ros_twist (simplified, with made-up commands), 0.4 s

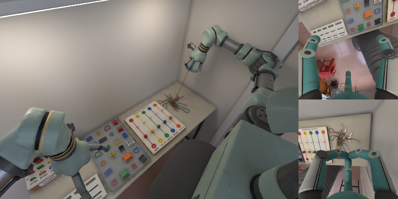R 414 -594 1032, 27 6 -96, -69 -69 -23, 3, tips 0 -8 132, 7 4 132, -11 6 132. L 405 171 1071, 0 0 -100, 0 -100 0, 142, tips 0 82 147, 71 -41 147, -71 -41 147. Base. Camera 159 149 1537, 43 -54 -73, -78 -62 -1

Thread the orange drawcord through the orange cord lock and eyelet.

right_twist: {linear: {x: -0.042, y: 0.064, z: 0.274}, angular: {x: 0.33, y: -0.30, z: -0.68}}
right_gripper: {position: 0.000}
right_thumb: {thumb_x: 0.000, thumb_y: 0.000, thumb_z: 0.000}
right_index: {index_x: 0.000, index_y: 0.000, index_z: 0.000}
right_middle: {middle_x: 0.000, middle_y: 0.000, middle_z: 0.000}
left_twist: {linear: {x: 0.000, y: 0.000, z: 0.000}, angular: {x: 0.00, y: 0.00, z: 0.00}}
left_gripper: {position: 0.142}
left_thumb: {thumb_x: 0.000, thumb_y: 0.000, thumb_z: 0.000}
left_index: {index_x: 0.000, index_y: 0.000, index_z: 0.000}
left_middle: {middle_x: 0.000, middle_y: 0.000, middle_z: 0.000}
cmd_vel: {linear: {x: 0.000, y: 0.000}, angular: {z: 0.000}}
